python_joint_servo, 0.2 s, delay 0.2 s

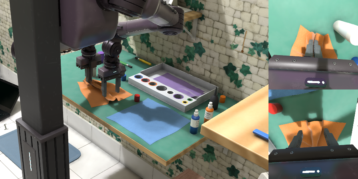R joints 64 -6 -112 80 -67 -23 93, 297 93 43, 0 0 -100, -99 12 0, 60. L joints -23 -4 13 108 -16 -85 -94, 322 277 25, 0 0 -100, 99 -11 0, 2. Torso joints 890. Base. Camera -694 -990 852, 64 61 -48, 71 -71 5
right.servo_j([1.113, -0.111, -1.952, 1.396, -1.170, -0.396, 1.631])
right.gripper.move(0.060)
left.servo_j([-0.400, -0.067, 0.234, 1.886, -0.277, -1.476, -1.647])
left.gripper.move(0.002)
torso.move(0.890)
base.move(0.000, 0.000, 0.000)

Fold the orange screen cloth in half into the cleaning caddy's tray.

right.servo_j([1.091, -0.120, -1.960, 1.361, -1.153, -0.402, 1.631])
right.gripper.move(0.047)
left.servo_j([-0.400, -0.067, 0.234, 1.884, -0.278, -1.475, -1.647])
left.gripper.move(0.000)
